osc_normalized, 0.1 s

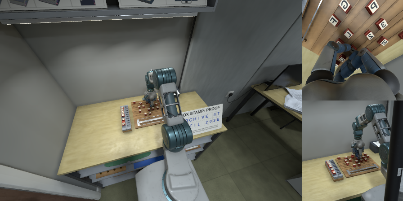R 664 -15 42, 0 0 -100, 100 -1 0, 21, tips 0 -20 158, -23 0 97, 0 20 157, 15 0 129. Base. Camera 19 143 753, 68 -17 -71, -24 -97 0

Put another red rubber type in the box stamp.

[0.000, 0.002, -0.012, 0.000, 0.000, 0.000, 0.73, 0.000, 0.000, 0.000, 0.000, 0.000, 0.000, 0.000, 0.000, 0.000, 0.000, 0.000, 0.000, 0.000, 0.000, 0.000]
